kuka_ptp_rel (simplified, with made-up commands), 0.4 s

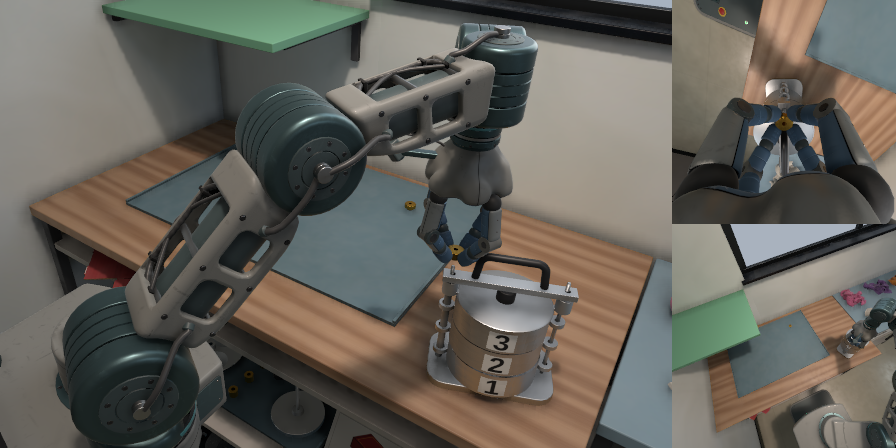R joints 115 -85 35 55 -56 90 50, 397 -316 218, 0 0 -100, 91 -42 0, 19, tips 0 -18 156, 19 0 157, 0 19 157, -19 0 157. Torso joints 584. Base. Camera -223 -524 667, 70 46 -55, 56 -83 2

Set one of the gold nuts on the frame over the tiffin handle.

PTP_REL {A1 3.14, A2 -2.66, A3 4.96, A4 -4.98, A5 -6.35, A6 0.03, A7 5.88}
GRIP(3.6)
